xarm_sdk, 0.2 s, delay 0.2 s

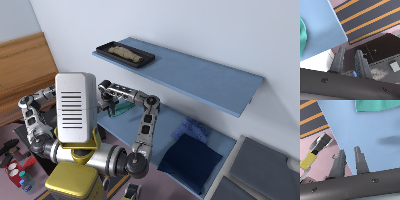R 404 61 107, 1 0 -100, 83 -56 1, 20. L 432 242 106, 0 0 -100, -44 90 0, 24. Base. Camera -331 -388 873, 75 20 -63, 24 -97 -3
right.set_servo_cartesian([403.5, 60.6, 106.8, 179.7, -0.1, 56.2])
right.set_gripper_position(156)
left.set_servo_cartesian([431.5, 242.3, 106.3, 179.8, -0.1, -154.1])
left.set_gripper_position(182)
base.move(0.0, 0.0, 0.0)

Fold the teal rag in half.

right.set_servo_cartesian([416.3, 58.8, 95.5, 179.8, -1.5, 56.2])
left.set_servo_cartesian([486.8, 212.6, 89.7, 179.8, -0.2, -159.3])
base.move(-0.2, 0.0, 0.0)
